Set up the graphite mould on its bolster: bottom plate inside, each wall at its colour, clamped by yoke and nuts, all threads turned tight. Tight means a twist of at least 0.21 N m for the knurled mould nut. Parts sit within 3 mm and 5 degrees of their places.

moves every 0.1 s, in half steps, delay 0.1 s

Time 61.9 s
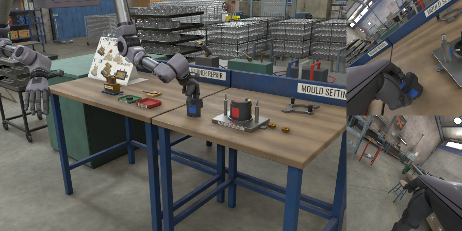C520 R377602561506595471522470407096t515488623i526605624m505606625r484606622l460602603e302543643 L519620632500600500454500411023t515472625i522434626m505433625r489460566l473462559e447558663

Lt500495500i499507500m500505500
Lt500499499i500503499m500501499
Lt502483493i499510496m500507496r500500499l500500499
Lt504468486i499516494m500514493r500500497l500500497
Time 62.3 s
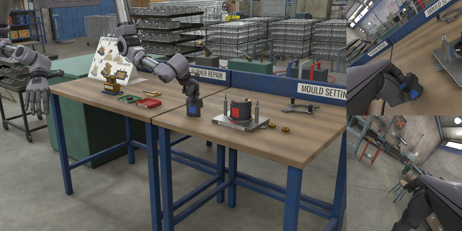C520 R377602561506595471522470407096t515488623i526605624m505606625r484606622l460602603e302543643 L519620632500600500454500411016t515468624i522438626m505437625r489460566l473462559e447558663

Lt506459478i498521491m500519490
Lt506459478i498523490m500520490r500500497
L502486500500502500500t506459477m500521489r500500497l500500498
L504462498500504500500i498524489l500500498
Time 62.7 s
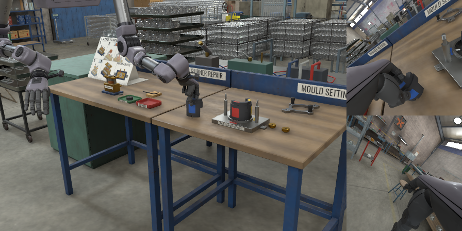C520 R377602561506595471522470407096t515488623i526605624m505606625r484606622l460602603e302543643 L519620632500600500454499411013t515466624i522438625m505438625r489460562l473462556e447558663

L510432498500512500500t506460478i498524490r500500497l500500498
L516406495500522500500t506462479i498523490m500520490r500499497l500499498
L524388493500534500500t506463480l500499498
L532378489500544500500t506464481i498521491m500519491r500499498l500499498
